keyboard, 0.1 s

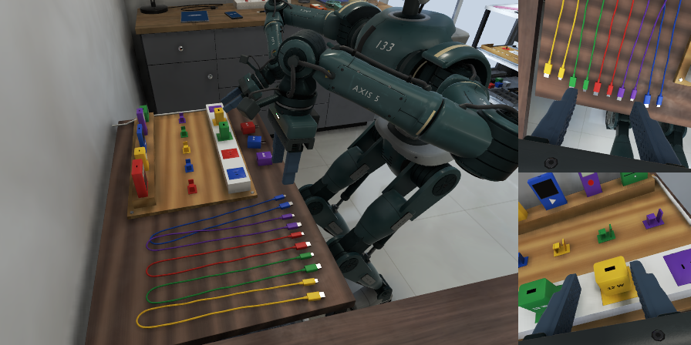R -109 515 1017, -82 53 -19, -19 5 98, 53. L 45 380 499, -9 100 -2, -25 0 97, 56. Base. Camera 614, 0 62 79, 100 0 0

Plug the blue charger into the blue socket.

R> d7 r4 s2 i1 e1 l4
